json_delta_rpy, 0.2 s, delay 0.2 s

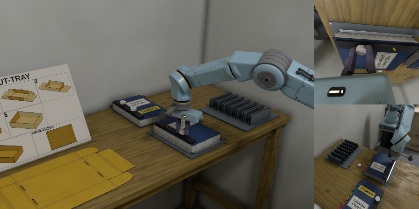R 707 222 870, 0 0 -100, 96 29 0, 23. Base. Camera -178 1120 1531, 68 -60 -41, -65 -76 3

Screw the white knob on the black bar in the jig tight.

{"arm": {"position": {"x": -1.9, "y": -5.1, "z": -0.1}, "rotation": {"roll": 0.0, "pitch": 0.1, "yaw": -24.1}, "grip": 0.24}}
